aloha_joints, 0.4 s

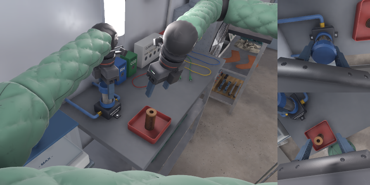R joints 85 28 -86 127 -106 100 -65, 581 22 162, 24 -7 -97, -29 -96 0, 68. L joints 87 37 -93 105 86 -86 -41, 756 90 105, 0 0 -100, -94 34 0, 56. Torso joints 647. Base. Camera 355 485 562, 42 -65 -64, -81 -58 6
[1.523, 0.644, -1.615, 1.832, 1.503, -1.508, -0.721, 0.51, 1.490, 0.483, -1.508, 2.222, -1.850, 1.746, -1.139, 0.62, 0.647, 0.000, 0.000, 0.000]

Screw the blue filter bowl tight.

[1.552, 0.643, -1.645, 1.832, 1.525, -1.488, -1.626, 0.40, 1.495, 0.483, -1.503, 2.222, -1.842, 1.749, -1.139, 0.62, 0.643, 0.000, 0.000, 0.000]
